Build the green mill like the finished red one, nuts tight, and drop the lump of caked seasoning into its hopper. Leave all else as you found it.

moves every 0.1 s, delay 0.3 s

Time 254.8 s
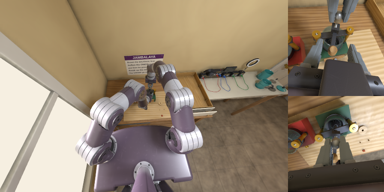C559 R519690391500600500600500494020e530592336 L514697376523558578596500471060e491597314

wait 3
R499499498
L499498499
hold
L499499499
hold
R499499499 L499499499500500500480
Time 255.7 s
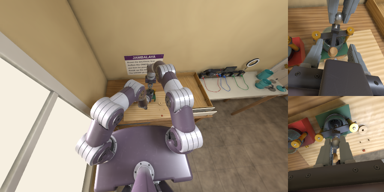C559 R519690391500600500600500494020e530592336 L514697376523557578596500471060e491597314

R499500499
R499502499 L500499499500500500482
R499504499
R499504500 L499499499500500500493
R500504499
R500504499
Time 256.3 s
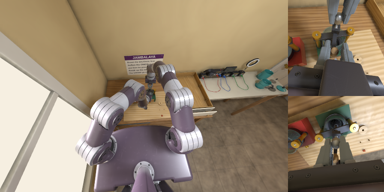C559 R518691391500600500600500494020e530593337 L514697376523558578596500471025e491597314

R500504498
R499504498
R499504498
R499504499
hold
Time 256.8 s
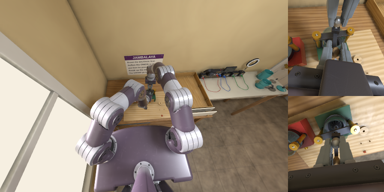C559 R518694392500600500600500494020e530595337 L514697376524558578596500471021e491597314

R500500499 L500499498
hold
hold
R499500499500522500500
R499500499500545500500
R499500499500555500500
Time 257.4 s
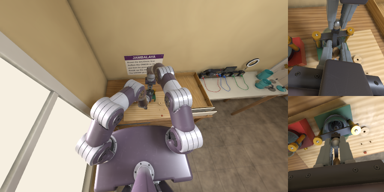C559 R518695392500600500600500494020e530596337 L514697376523558578596500471021e491597314

R499500500500557500500
R499500500500556500500
R499500500500556500500
R499500500500556500500
R499500500500556500500
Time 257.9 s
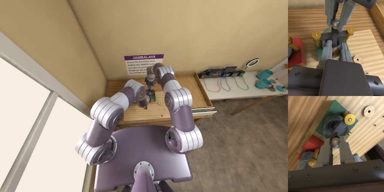C559 R518695392500600500563500423020e530596338 L514697376523558578596500471021e491597314

R499500500500556500500
R499500500500556500500
R499500500500557500500
R499500500500557500500
R499500500500557500500
